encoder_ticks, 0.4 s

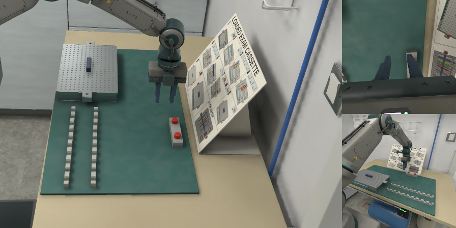R joints 2 50 -7 67 6 63 -97, 701 -59 94, 0 0 -100, 100 -2 0, 34. Torso joints 579. Base. Camera 492 -1229 949, 16 78 -61, 99 -12 10
2065,2619,1970,2814,2114,2765,939,34,579,0,0,2048

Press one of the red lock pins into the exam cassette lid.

2110,2717,1978,2659,2116,2823,913,34,579,0,0,2048
